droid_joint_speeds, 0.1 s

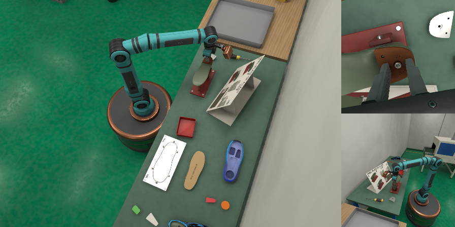R joints -28 -6 103 0 83 34, 537 255 168, 0 0 -100, 10 100 0, 26. Base. Camera 750 -811 1588, -21 38 -90, 95 31 -9

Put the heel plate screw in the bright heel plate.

[0.01, 0.00, 0.01, 0.00, 0.00, -0.01, 0.77, 0.000, 0.000, 0.00]
